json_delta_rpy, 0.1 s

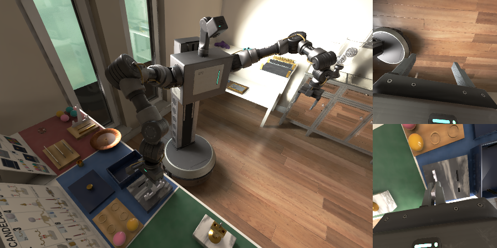R 507 -552 133, 9 -19 -98, -95 -30 -3, 5. L 514 487 234, 0 0 -100, 98 22 0, 90. Camera 890 -631 833, -62 40 -67, 50 86 5

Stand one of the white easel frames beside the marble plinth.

{"right": {"position": {"x": 0.1, "y": -0.2, "z": -2.1}, "rotation": {"roll": 0.0, "pitch": 0.3, "yaw": 0.0}, "grip": 0.00}, "left": {"position": {"x": 0.3, "y": -0.2, "z": 0.0}}}
